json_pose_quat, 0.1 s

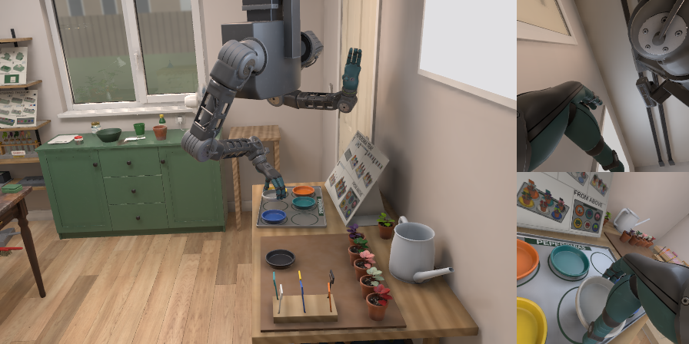R 13 -6 971, 8 -2 -100, 96 -26 8, 95, tips 14 -10 124, 21 100 125, 4 100 125, -13 97 121. L 235 227 1481, 34 -84 42, -1 -45 -89, 96, tips 15 12 123, 21 -106 124, 4 -106 125, -13 -107 122. Base. Camera 893 -1374 1688, -54 77 -36, 83 56 -4
{"right": {"position": [0.013, -0.006, 0.971], "rotation": [0.034, 0.795, 0.606, 0.025], "gripper": 0.095, "thumb": [0.014, -0.010, 0.124], "index": [0.021, 0.100, 0.125], "middle": [0.004, 0.100, 0.125], "ring": [-0.013, 0.097, 0.121]}, "left": {"position": [0.235, 0.227, 1.481], "rotation": [0.088, -0.151, 0.517, -0.838], "gripper": 0.096, "thumb": [0.015, 0.012, 0.123], "index": [0.021, -0.106, 0.124], "middle": [0.004, -0.106, 0.125], "ring": [-0.013, -0.107, 0.122]}, "base": [0.000, 0.000, 0.000]}

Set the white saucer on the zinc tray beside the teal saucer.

{"right": {"position": [0.013, -0.005, 0.969], "gripper": 0.081, "thumb": [0.013, 0.004, 0.127], "index": [0.020, 0.094, 0.127], "middle": [0.004, 0.094, 0.125], "ring": [-0.012, 0.094, 0.121]}}
